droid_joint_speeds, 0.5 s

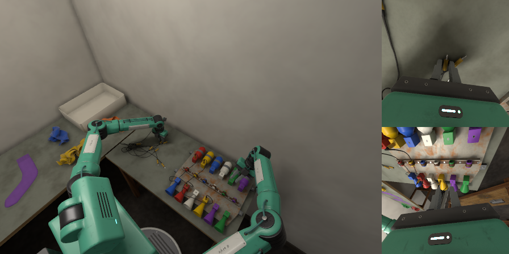R joints 106 21 -123 61 -37 93 16, 658 -160 195, -48 21 -85, 14 -94 -32, 22. L joints 73 58 -88 82 83 -76 -143, 629 452 8, 0 0 -100, 23 -97 0, 19. Torso joints 628. Base. Camera 154 -285 1145, 48 44 -76, 69 -73 1

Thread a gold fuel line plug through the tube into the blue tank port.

[0.00, 0.00, 0.00, 0.00, 0.00, 0.00, 0.00, 0.80, -0.05, 0.09, 0.00, 0.19, -0.04, 0.03, 0.11, 0.83, 0.000, 0.000, 0.000, 0.000]
